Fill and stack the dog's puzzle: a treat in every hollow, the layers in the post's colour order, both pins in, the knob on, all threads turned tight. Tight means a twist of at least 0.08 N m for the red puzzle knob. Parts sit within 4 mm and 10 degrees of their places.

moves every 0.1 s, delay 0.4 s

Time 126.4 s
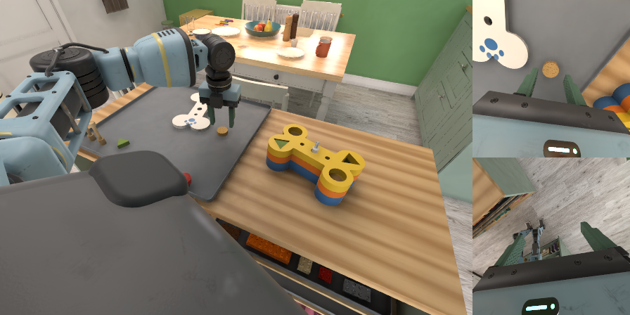C546 R613562215500600500570500428110e589489145 L488606390500600500597500476051e424548348 E546546

L500513500
L500508500
L500503500
hold
L500500500499500500482
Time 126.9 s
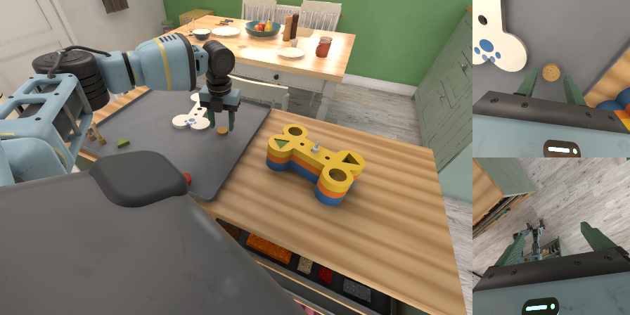C546 R613562215500600500570500428110e589489145 L488610390500600500597500476051e424550348 E546546

Le502496501
L500500500
hold
L500499499
L500494500500500500497
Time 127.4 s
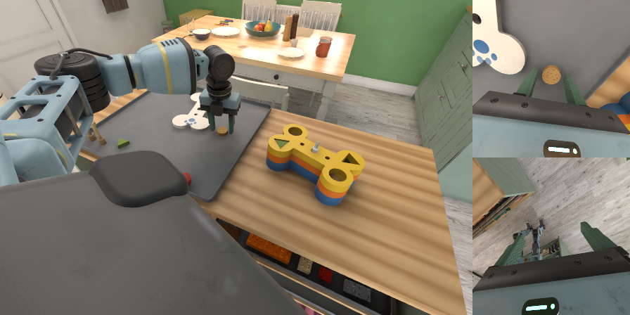C546 R613562215500600500570500428110e589489145 L488612390500600500597500476050e424550348 E546546

L503489499
L513483495
L525478491500499500500
L535477487
L541479484
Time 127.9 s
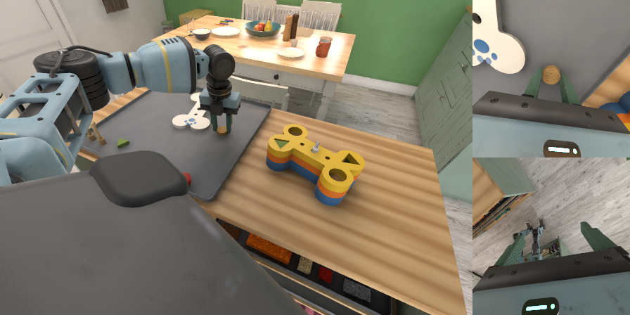C546 R613562215500600500570500428110e589489145 L488612390500600500597500476035e424549348 E546546

L544480483
L543481483e533491504
L543481484
L544481483500499500500
L544483483
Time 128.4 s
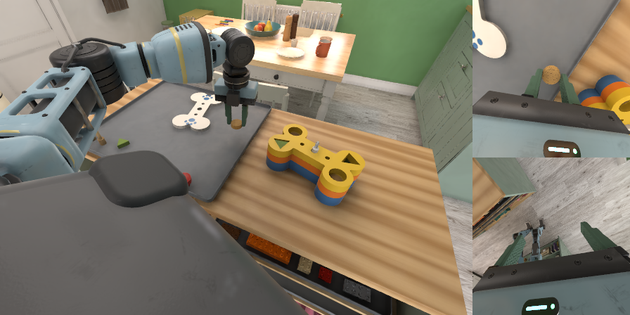C546 R613562215500600500570500428110e589489145 L502601385500600500597500477035e433547350 E546546

L543484484
L540491485
L534500487
L521508491
L509510497e508501499
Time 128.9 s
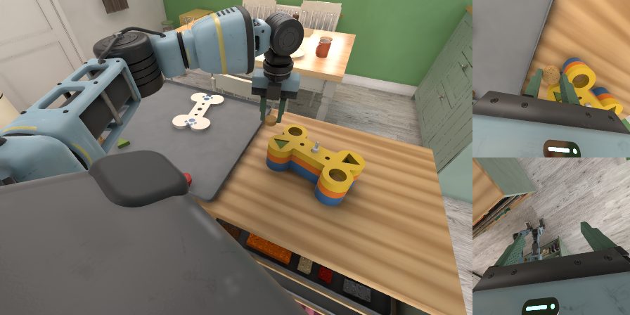C546 R614562215500600500570500428110e589489145 L526591376500600500598500478035e454543351 E546546

L502507500
hold
hold
hold
L500504499
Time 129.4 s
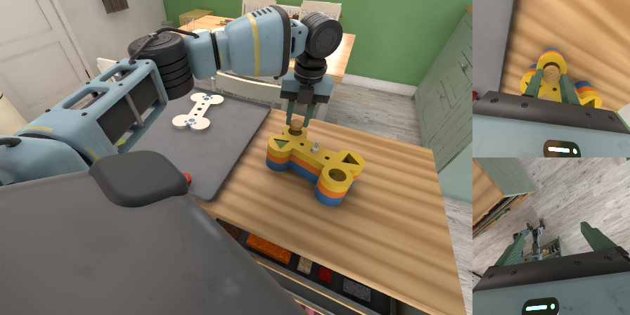C546 R613562215500600500570500428110e589489145 L540591370499600500598500478035e467543349 E546546

L500507499
L499508499
L500507500501499500500
L500507500
L500506500500500500512
